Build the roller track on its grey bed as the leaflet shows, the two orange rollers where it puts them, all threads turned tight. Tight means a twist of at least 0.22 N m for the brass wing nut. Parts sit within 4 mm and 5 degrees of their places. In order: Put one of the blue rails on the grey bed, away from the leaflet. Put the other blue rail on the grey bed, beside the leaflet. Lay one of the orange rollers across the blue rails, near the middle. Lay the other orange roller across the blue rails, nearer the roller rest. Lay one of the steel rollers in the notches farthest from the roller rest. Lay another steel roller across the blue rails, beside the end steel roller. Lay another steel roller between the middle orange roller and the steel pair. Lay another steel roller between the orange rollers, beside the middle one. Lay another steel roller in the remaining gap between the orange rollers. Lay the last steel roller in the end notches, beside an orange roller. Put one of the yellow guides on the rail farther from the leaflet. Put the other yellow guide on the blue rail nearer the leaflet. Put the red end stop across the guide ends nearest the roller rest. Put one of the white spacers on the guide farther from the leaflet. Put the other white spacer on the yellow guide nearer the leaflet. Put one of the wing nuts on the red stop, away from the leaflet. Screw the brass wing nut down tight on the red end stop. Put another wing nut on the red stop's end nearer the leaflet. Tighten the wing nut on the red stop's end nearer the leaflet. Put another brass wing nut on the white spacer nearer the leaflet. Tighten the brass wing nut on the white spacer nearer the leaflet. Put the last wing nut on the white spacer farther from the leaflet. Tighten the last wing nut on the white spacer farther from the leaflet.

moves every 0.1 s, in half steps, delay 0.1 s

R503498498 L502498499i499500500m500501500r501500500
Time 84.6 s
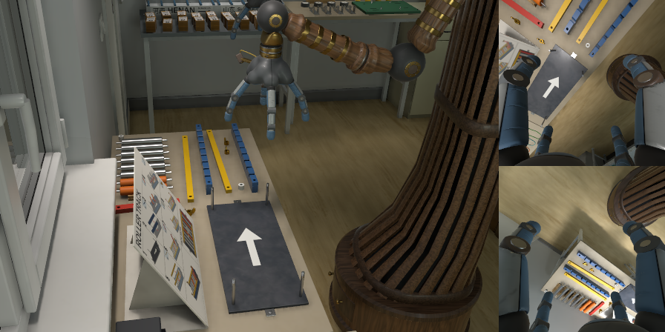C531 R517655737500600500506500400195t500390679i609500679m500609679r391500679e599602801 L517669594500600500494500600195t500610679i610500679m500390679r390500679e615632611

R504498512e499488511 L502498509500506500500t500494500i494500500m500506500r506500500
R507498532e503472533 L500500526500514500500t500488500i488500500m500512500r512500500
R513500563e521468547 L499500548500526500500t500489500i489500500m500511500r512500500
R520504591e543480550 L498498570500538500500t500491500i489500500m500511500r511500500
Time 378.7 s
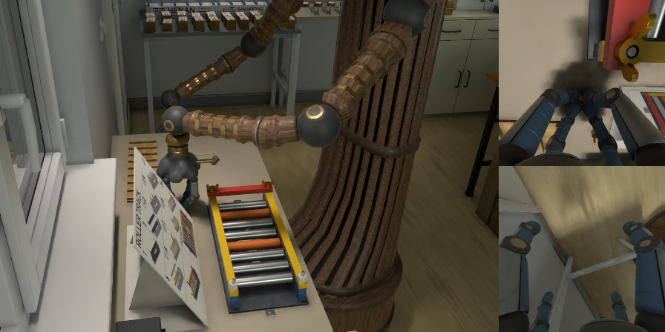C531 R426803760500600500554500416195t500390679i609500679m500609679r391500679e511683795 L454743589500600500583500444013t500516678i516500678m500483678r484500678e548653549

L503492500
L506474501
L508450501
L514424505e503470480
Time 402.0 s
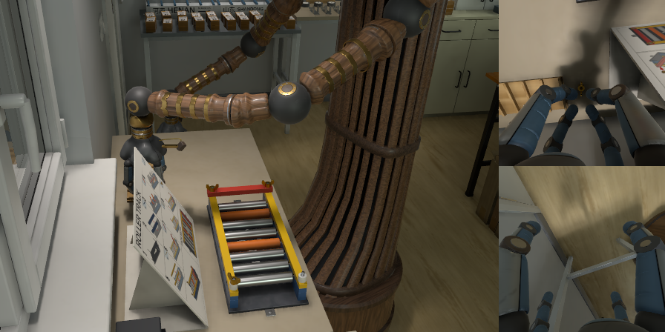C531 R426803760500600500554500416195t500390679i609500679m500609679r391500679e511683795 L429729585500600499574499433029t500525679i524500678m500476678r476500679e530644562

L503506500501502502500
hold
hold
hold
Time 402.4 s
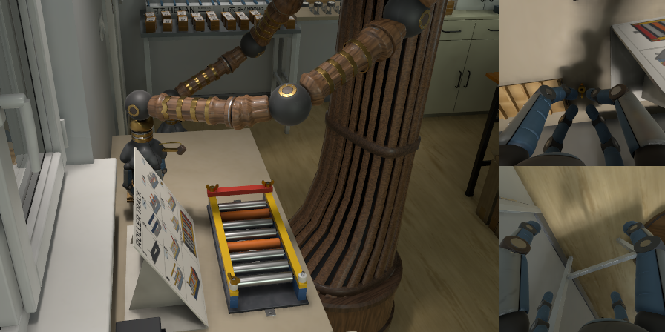C531 R426803760500600500554500416195t500390679i609500679m500609679r391500679e511683795 L429730585500600500573500432029t500525679i524500678m500476678r476500679e531645562

L503514500
L503530500
L504536499
L503534498
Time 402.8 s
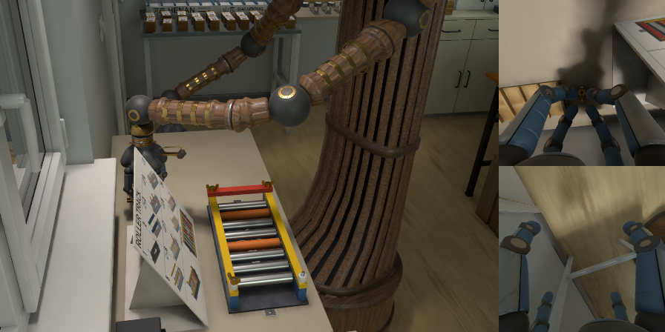C531 R426803760500600500554500416195t500390679i609500679m500609679r391500679e511683795 L429735586500600500573500432029t500525679i524500678m500476678r476500679e531647564

L503528498
L504522499e491502512
L503518500
L502516499
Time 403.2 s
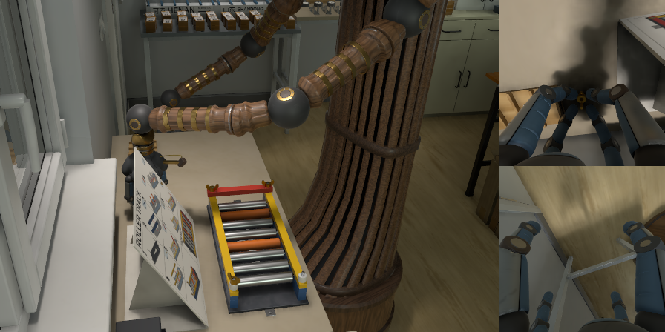C531 R426803760500600500554500416195t500390679i609500679m500609679r391500679e511683795 L429741585500600500573500432029t500525679i524500678m500476678r476500679e531649566

hold
L503502500
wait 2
Lt500498500i499500500m500502500r502500500
Lt500495500i496500500m500504500r505500500
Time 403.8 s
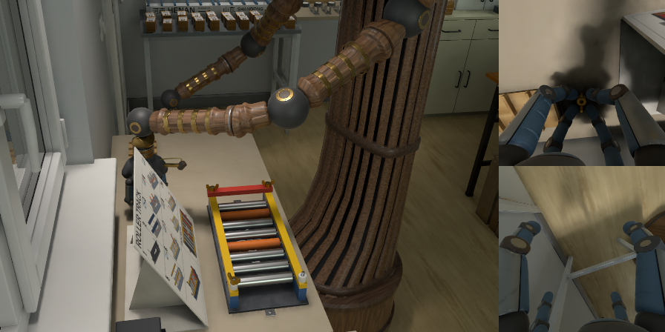C531 R426803760500600500554500416195t500390679i609500679m500609679r391500679e511683795 L429743585500600500573500432029t500525679i524500678m500476678r476500679e530650567

hold
Lt500495500i496500500m500504500r505500500
Lt500495500i496500500m500504500r505500500
Lt500495500i496500500m500504500r505500500
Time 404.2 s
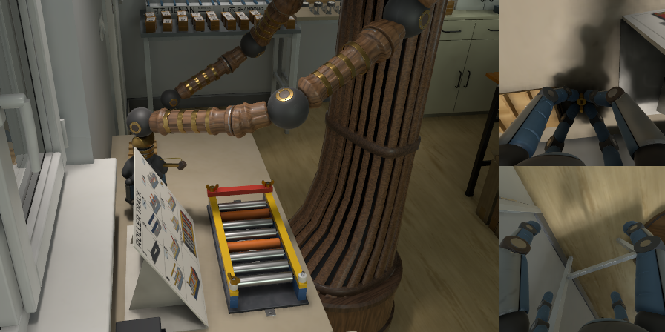C531 R426803760500600500554500416195t500390679i609500679m500609679r391500679e511683795 L429743585500600500573500432019t500519679i520500678m500480679r481500679e530650567

Lt500495500i496500500m500505500r505500500
Lt500501500i501500500m501500500r503500500
Lt500496498i495500497m500506497r506500497
Lt500492495i489500494m500511493r511500493
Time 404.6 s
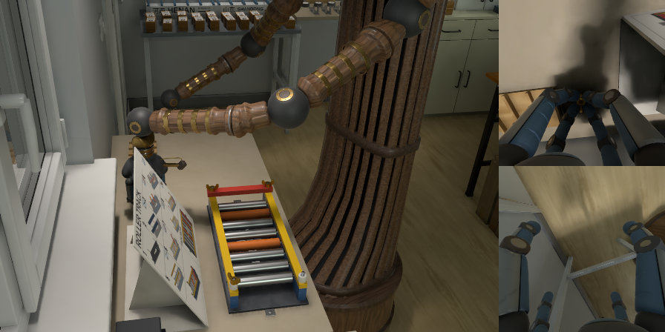C531 R426803760500600500554500416195t500390679i609500679m500609679r391500679e511683795 L429743585500600500573500432015t500517679i519500679m500482679r484500680e530649566

Lt500491495i487500493m499513493r512500492
Lt500493496i489500494m500510494r509500494
L503496500t500494497
Li490500495r508500496
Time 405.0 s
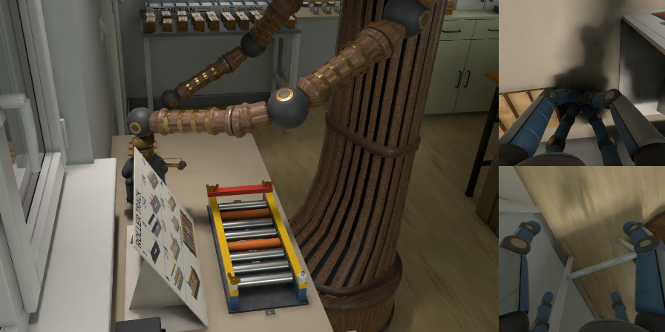C531 R426803760500600500554500416195t500390679i609500679m500609679r391500679e511683795 L429743585500600500573500432013t500515678i518500678m500483678r485500678e530650567

L504492499m501510495
L512478503
L525460509
L545440516
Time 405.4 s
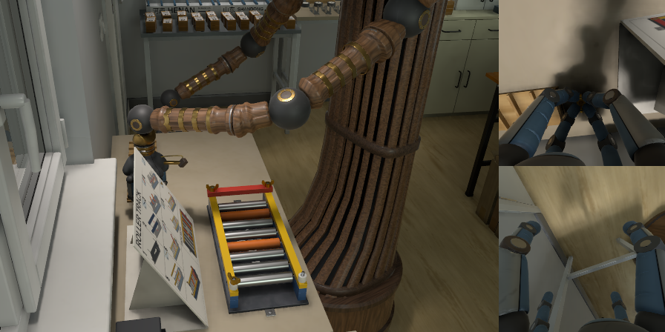C531 R426803760500600500554500416195t500390679i609500679m500609679r391500679e512683795 L431738586499600500573500432013t500515679i518500678m500483678r485500678e533649563

L561428524t500493496i489500495r510499495
L573424522502498499500t500492496i488500494m501512494r511499494e540488447
L581428516t500491495i486501493m501513493r512499493e543488447
L585436495500496497500i486501492m501514493r513500493e554494446
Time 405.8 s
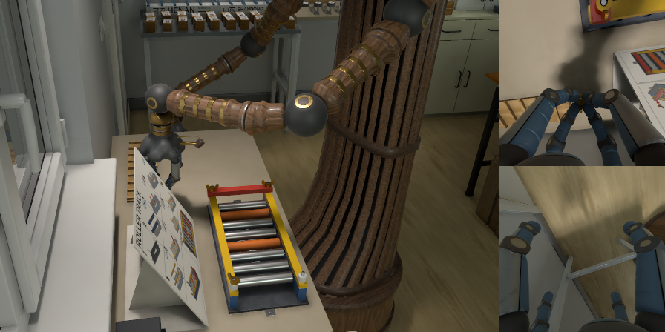C531 R426803760500600500554500416195t500390679i609500679m500609679r391500679e512683795 L444725591499600500574501432013t500515678i518500678m500483678r485500678e540648553

L590446473500492497500e563498444
L591460450502490496500i486500492e571500445
L588472437503490498500r512499493e577504449
L584480428502488499500e582506452
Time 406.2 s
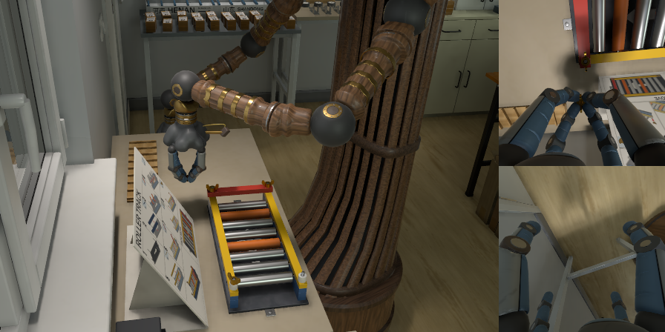C531 R426803760500600500554500416195t500390679i609500679m500609679r391500679e511683795 L462714584499600500577501437012t500515678i518500678m500483678r485500678e555648540

L580486423500486497500e581504458
L577492420500486497500e580502463
L576494419500488497500e583502467
L577494416500488497500e584504471
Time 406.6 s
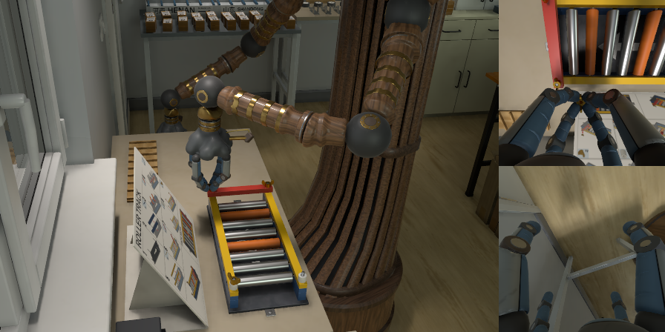C531 R426803760500600500554500416195t500390679i609500679m500609679r391500679e511683795 L479712568499600500583501444012t500515678i518500678m500483678r485500678e575649530

L575494417500486497500e583500474
L576492419502486499500e584498478
L576492419500488500500e584496481
L575494420499488498500e580496486
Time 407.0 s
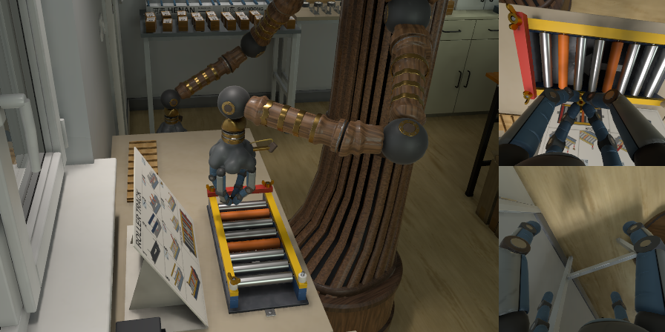C531 R426803760500600500554500416195t500390679i609500679m500609679r391500679e511683795 L496711550499600500588501453012t500515678i518500678m500483678r485500678e595649524

L575494420499486498500e578496490
L575494420502486499500e576494494
L575496417502484499500e573494497
L572498417499482498500e570494499
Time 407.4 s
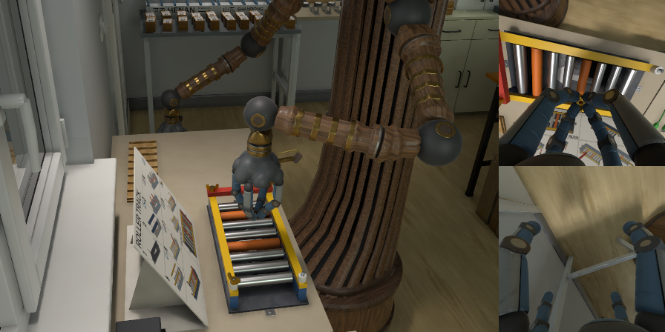C531 R426803760500600500554500416195t500390679i609500679m500609679r391500679e511683795 L512710532499600501592501462012t500515678i518500678m500483678r485500678e614649522

L571500415499480498500e565496503
L568504415500476500500e558498506
L565508414500472500500e552500508
L558516418499468498500e539504508
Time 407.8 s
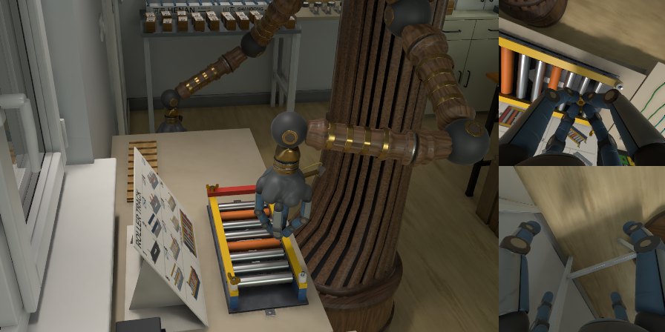C531 R426803760500600500554500416195t500390679i609500679m500609679r391500679e511683795 L527710514499600501598501478012t500515678i518500678m500483678r485500678e629648523

L548520425499466498500e529508508
L536520439500470500500e519508508
L529518452498474501500
L522518466497482500500t501491495i485500492m502514492
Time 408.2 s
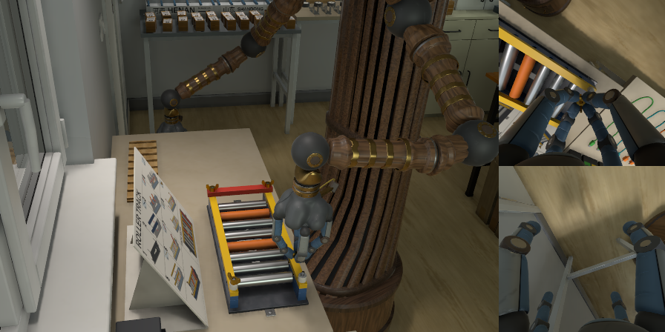C531 R426802760500600500554500416195t500390679i609500679m500609679r391500679e511683795 L536715498499600501600501501012t500515678i518500678m500483678r485500678e637650525

L516518478499488498500
L508512491
L503508498
hold
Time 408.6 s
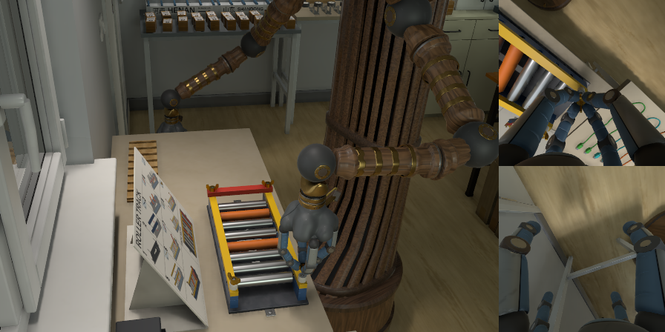C531 R426803760500600500554500416195t500390679i609500679m500609679r391500679e511683795 L539718494500600501600500509012t500515678i518500678m500483678r486500678e638651526

L501500502
L501500502498500501500
hold
Lt501491494i485499491r511499494
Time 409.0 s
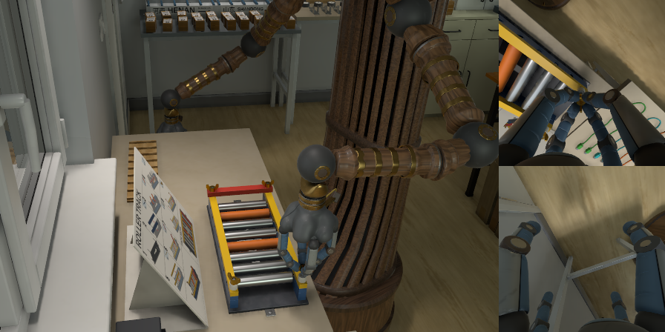C531 R426803760500600500554500416195t500390679i609500679m500609679r391500679e511683795 L539719494499600500600501509012t500515678i518500678m500483678r486500678e638652527

hold
hold
hold
L501498502
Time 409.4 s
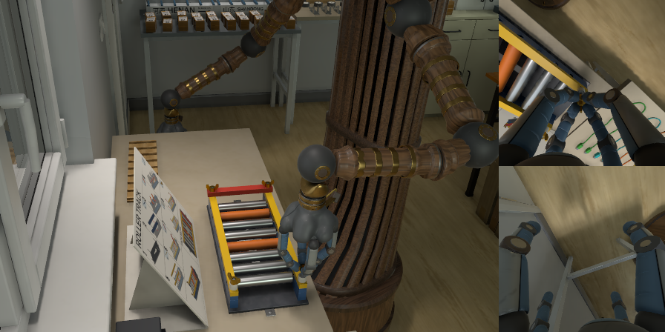C531 R426803760500600500554500416195t500390679i609500679m500609679r391500679e511683795 L539719494499600500600501509012t500515678i518500678m500483678r485500678e638652527

L501498504
Lt501491496i485500492
L501498502
hold
hold
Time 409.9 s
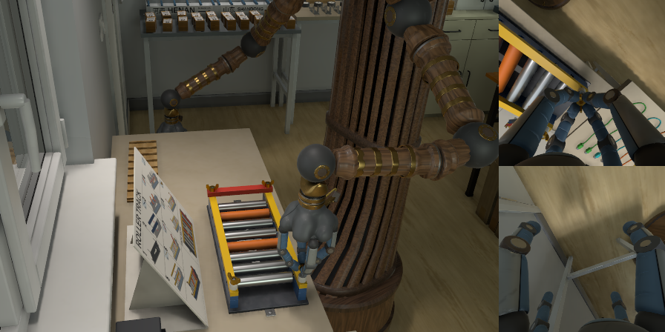C531 R426803760500600500554500416195t500390679i609500679m500609679r391500679e511683795 L538719494499600500600501509012t500515678i518500678m500483678r485500678e638652527

L503500500
L503502500
L503504500
L502504499
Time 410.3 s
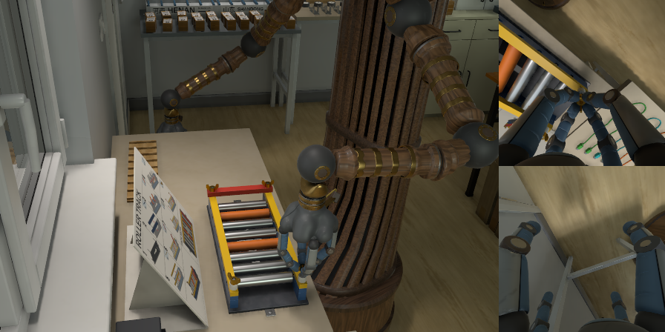C531 R426803760500600500554500416195t500390679i609500679m500609679r391500679e511683795 L539719494499600500600501509012t500515678i518500678m500483678r485500678e638652527

L502506499t501491494r510500494
L501508502t501491495
L501508502
L501506502
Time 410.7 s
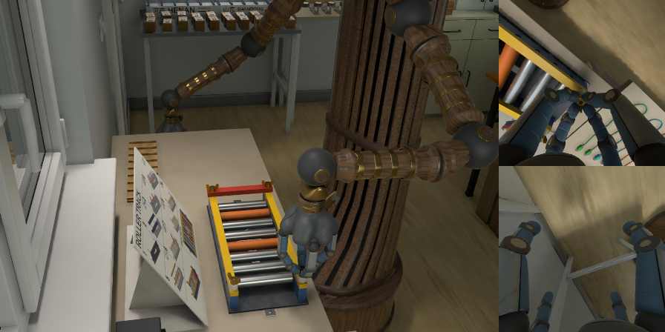C531 R426803760500600500554500416195t500390679i609500679m500609679r391500679e511683795 L539721494499600500600501509012t500515678i518500678m500483678r485500678e638653527

L501510502
L501498502
hold
Lt501491495r510499495
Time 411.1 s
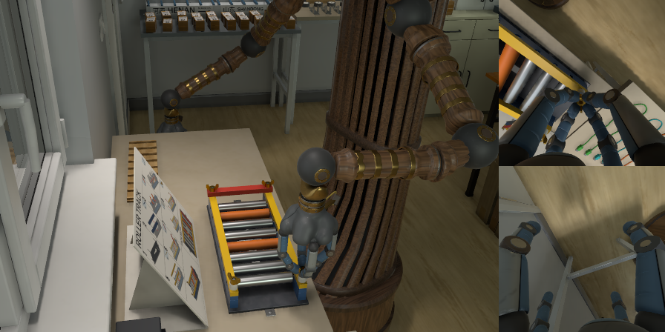C531 R426803760500600500554500416195t500390679i609500679m500609679r391500679e511683795 L539721494499600500600501509012t500515678i517500678m500483678r485500678e638653527

hold
hold
hold
Lt501491495i484499491
L502496503t501491495
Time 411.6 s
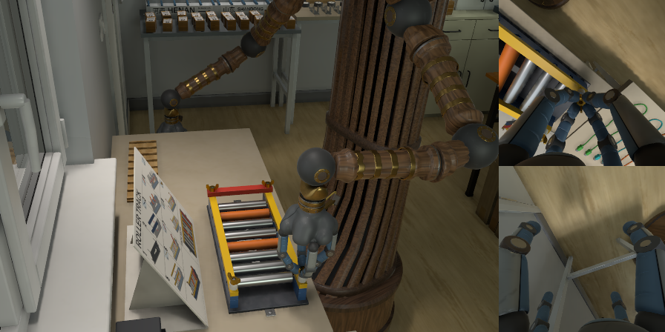C531 R426803760500600500554500416195t500390679i609500679m500609679r391500679e511683795 L539721494499600500600501509012t500515678i517500678m500483678r485500678e638653527

L502494503t501491495
Lt501491495
Lt501491495
L501504502t501491495
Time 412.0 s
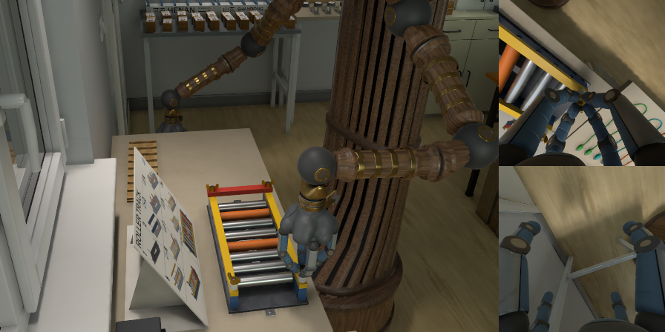C531 R426803760500600500554500416195t500390679i609500679m500609679r391500679e511683795 L539720494499600500600501509012t500515678i517500678m500483678r485500678e638653527

L501508502t501491495
L501508502t501491495
L502506499t501491495
L502506499t501491495
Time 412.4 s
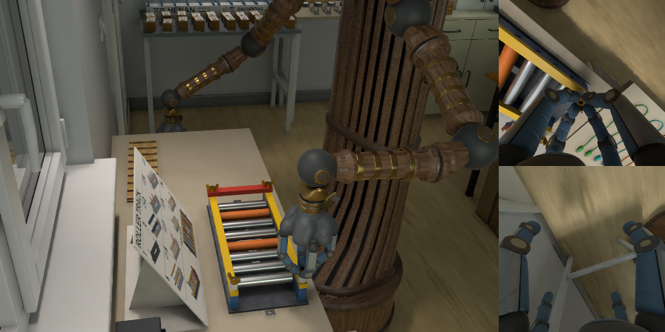C531 R426803760500600500554500416195t500390679i609500679m500609679r391500679e511683795 L539722494499600500600501509012t500515678i517500678m500483678r485500678e638654528

L500504500t501491495i485500492
L500504500t501491495
Lt501491495
L500500500t501491495
Lt501491495
Lt501491495
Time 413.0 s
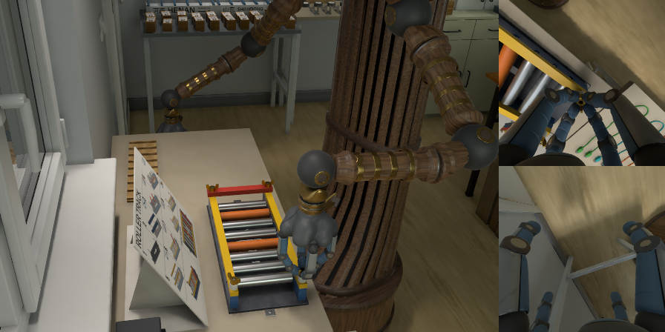C531 R426803760500600500554500416195t500390679i609500679m500609679r391500679e511683795 L539722494499600500600501509012t500515678i517500678m500483678r485500678e638654528

Lt501491495
Lt501491495
Lt501491495
L501498502t501491495
Lt501491495
Lt501491495i484500491
Lt501491494i485500491
Lt501491494
Lt501490495
Lt501490495i485500492
Lt501490495
Lt501490495r510498495
Lt501495497i492500496m501507496r505499497
Lt500500499i499500500m500501500r501500500
Lt500501500i501500500m500499500r499500500
Lt500501500i502500500m500498500r498500500
Lt500502499i502500499m500498499r498500499
Lt500503500i502500500m500497500r497500500
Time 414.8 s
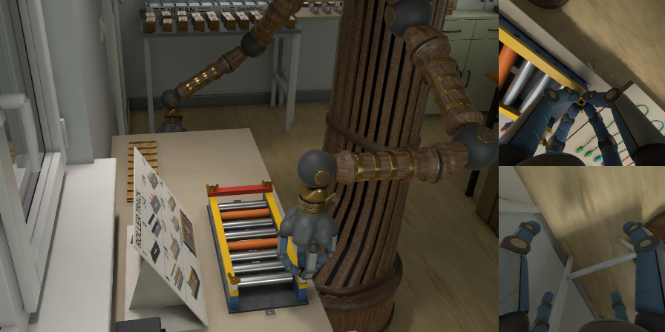C531 R426803760500600500554500416195t500390679i609500679m500609679r391500679e511683795 L539722494499600500600501509016t500517679i519500679m500482679r483501679e638654528

Lt500510500i509500500m500492500r491500500
Lt500514501i514500501m500486501r485500501
Lt500514500i515500500m500486500r484499500
Li509500500
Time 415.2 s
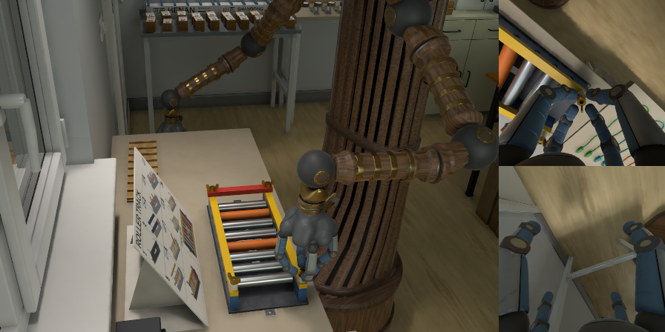C531 R426803760500600500554500416195t500390679i609500679m500609679r391500679e511683795 L539722494499600500600501509033t500527679i527500678m500474678r475501678e638654528

Lt500504500i504500500m500495500
hold
L492498493
L475496477
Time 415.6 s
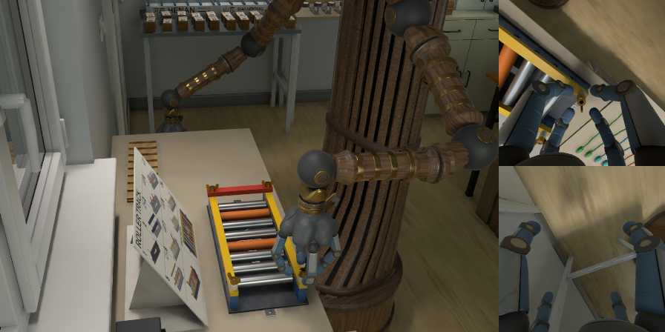C531 R426803760500600500554500416195t500390679i609500679m500609679r391500679e511683795 L539722494499600500600501509051t500535679i535500678m500465678r464500678e638654528

L457496470499502498500
L446498476499508498500
L447500500500510500500
L456498531500512500500e465496494
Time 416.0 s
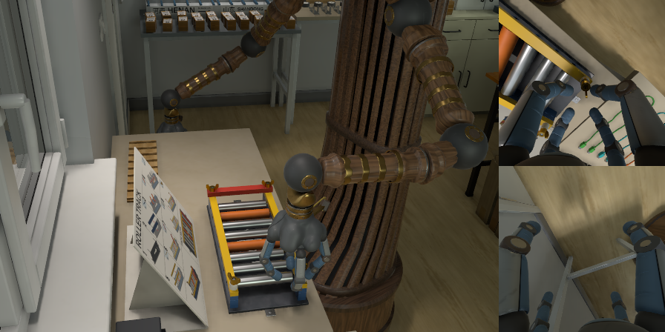C531 R426803760500600500554500416195t500390679i609500679m500609679r391500679e511683795 L530722489500600500600500506051t500536679i535500678m500465678r464500678e628652525

L480498553498512501500e493502500
L514498560498512501500
L543498543500512500500
L561502511501512502500
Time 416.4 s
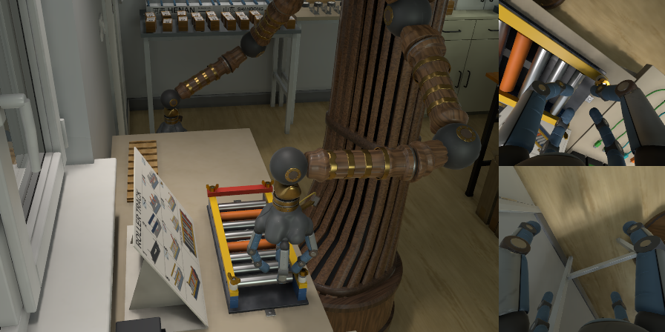C531 R426803760500600500554500416195t500390679i609500679m500609679r391500679e511683795 L527722499500600499600500496049t500533678i535500678m500465678r464500678e629652525

L552502475501512502500
L524502449502510499500t500504502
L487502447502512499500t500504502
L456502469500512500500e448480482
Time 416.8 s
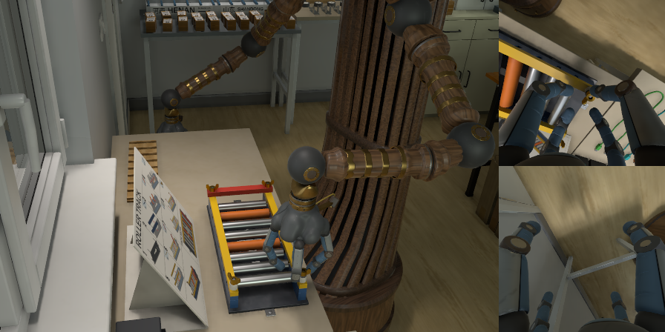C531 R426802760500600500554500416195t500390679i609500679m500609679r391500679e511683795 L534722495500600500599500488051t500535679i535500678m500465678r464500678e633652526

L448500505498512501500
L460498543498512501500t500497499
L491496560498512501500t500496498
L528496559498512501500t500496498
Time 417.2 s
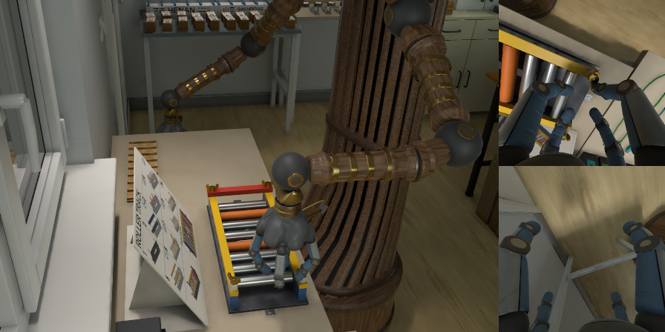C531 R426803759500600500554500416195t500390679i609500679m500609679r391500679e511683795 L525723494500600500598500479055t500539680i535500678m500465678r464500678e625650523

L552498535500512500500t500498499
L560502499502512499500e549494505
L544502466503512500500
L514502446501512502500t500504502
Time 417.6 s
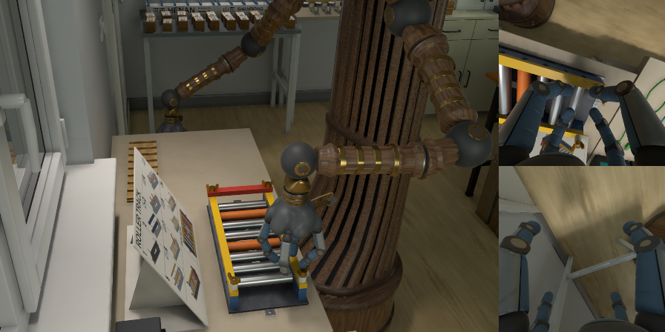C531 R426803760500600500554500416195t500390679i609500679m500609679r391500679e511683795 L532722501500600499595500469047t500532677i535500678m500465678r464500678e634651525

L479502450500510500500t500505502
L452504477500512500500t500502501
L450500513500512500500
L469498549498512501500
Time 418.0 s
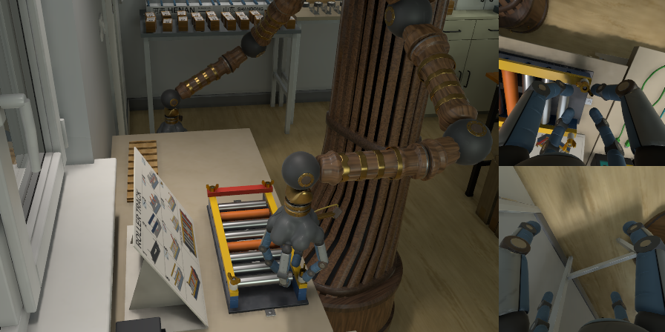C531 R426803759500600500554500416195t500390679i609500679m500609679r391500679e511683795 L529723493500600501592500461054t500538680i535500678m500465678r464500678e629648523

L503496563498512501500t500497499e514504505
L539496554498512501500t500496498e542502508
L558498523500512500500
L560502486502512499500
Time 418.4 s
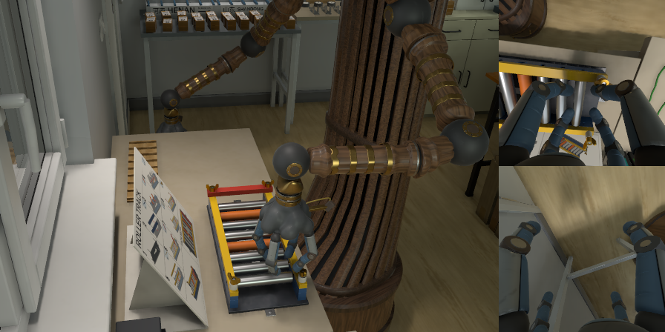C531 R426803760500600500554500416195t500390679i609500679m500609679r391500679e511682795 L528722503500600499588500452051t500535678i535500678m500465678r464500678e631648524

L538502458502512499500
L504502444502510499500t500504502
L471502456500510500500t500504502
L449502489500512500500t500503502
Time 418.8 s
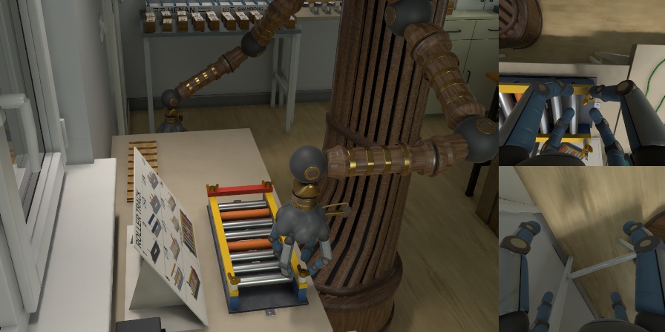C531 R426802760500600500554500416195t500390679i609500679m500609679r391500679e511683795 L534723496500600500583500444051t500536679i535500678m500465678r464500678e633646523

L454500525498514501500
L477498555498514501500t500498500e489502499
L514498560498512501500t500497499e521504504
L547498545501512502500t500496498e547504509
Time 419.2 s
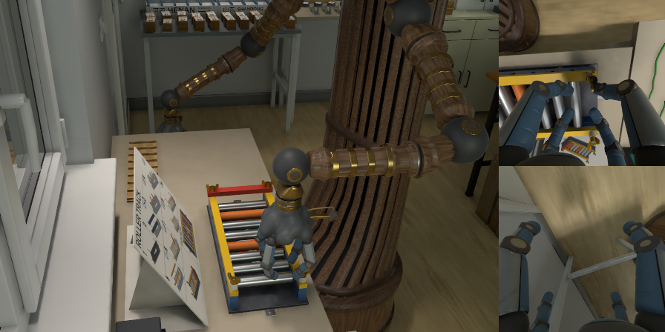C531 R426803759500600500554500416195t500390679i609500679m500609679r391500679e511683795 L526723502500600500577500436054t500539680i535500678m500465678r464500678e630647523

L563500512503510500500t500498499
L558500473502510499500
L529502450500510500500
L493502445500512500500t500504501
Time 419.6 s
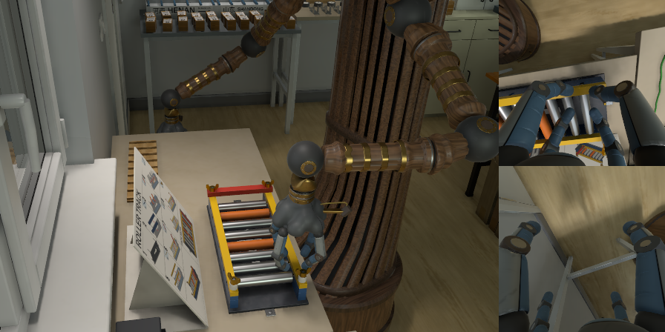C531 R426803760500600500554500416195t500390679i609500679m500609679r391500679e511683795 L537723502500600500571500429048t500532678i535500678m500465678r464500678e638646524

L463502465500512500500t500504501
L450500501500512500500
L463498524500518500500
L488496530498526501500e491490495
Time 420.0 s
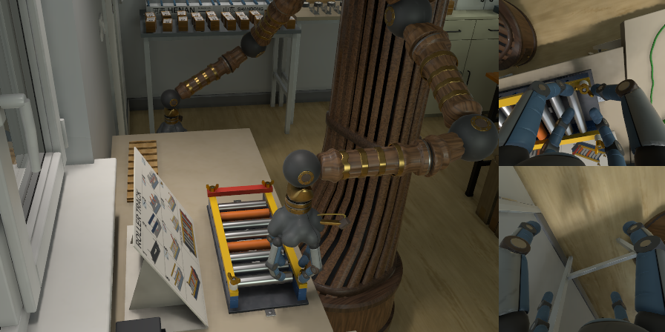C531 R426803759500600500554500416195t500390679i609500679m500609679r391500679e511683795 L530724497500600500565500424054t500539680i535500678m500465678r464500678e631645522

L507496525498532501500t500496499
L513498523500534500500t500493498
L513498523501534502500t500492498
L514498522503532500500t500491497
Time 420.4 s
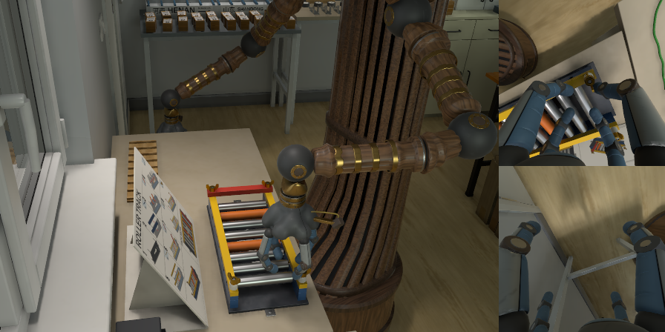C531 R426802760500600500554500416195t500390679i609500679m500609679r391500679e511683795 L529723502500600499543499410058t500542681i535500678m500465678r464500678e632642521

L517498522502532499500t500489497
L521498524502534499500t500488496
L524498522502534499500t500486496
L527500519502532499500t500485495
